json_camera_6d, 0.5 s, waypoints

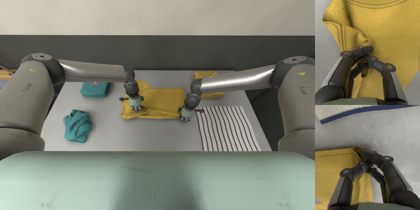R 182 85 783, 0 50 87, -3 87 -50, 0, tips 0 2 140, 23 -6 142, 0 16 149, -23 -5 142. L -139 17 810, 1 50 87, 2 -87 50, 0, tips 0 -1 140, 23 4 141, 0 -15 148, -23 4 141. Base. Head 0 60. Camera 1549, 0 -49 -87
{"right": {"position": [0.182, 0.085, 0.783], "rotation": [1.000, 0.021, -0.016, -0.027, 0.868, -0.496], "gripper": 0.000, "thumb": [0.000, 0.002, 0.140], "index": [0.023, -0.006, 0.142], "middle": [0.000, 0.016, 0.149], "ring": [-0.023, -0.005, 0.142]}, "left": {"position": [-0.139, 0.017, 0.810], "rotation": [-1.000, -0.011, 0.012, 0.015, -0.869, 0.495], "gripper": 0.000, "thumb": [0.000, -0.001, 0.140], "index": [0.023, 0.004, 0.141], "middle": [0.000, -0.015, 0.148], "ring": [-0.023, 0.004, 0.141]}, "base": [0.000, 0.000, 0.000], "head": [0.001, 1.050]}

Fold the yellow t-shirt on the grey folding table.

{"right": {"position": [0.182, 0.081, 0.785], "rotation": [1.000, 0.021, -0.016, -0.027, 0.868, -0.496], "gripper": 0.000, "thumb": [0.000, -0.009, 0.145], "index": [0.023, 0.008, 0.146], "middle": [0.000, 0.008, 0.146], "ring": [-0.023, 0.008, 0.146]}, "left": {"position": [-0.138, 0.013, 0.815], "rotation": [-1.000, -0.015, 0.005, 0.016, -0.868, 0.497], "gripper": 0.000, "thumb": [0.000, 0.010, 0.145], "index": [0.023, -0.008, 0.147], "middle": [0.000, -0.008, 0.147], "ring": [-0.023, -0.009, 0.147]}, "base": [0.000, 0.000, 0.000], "head": [0.002, 1.047]}
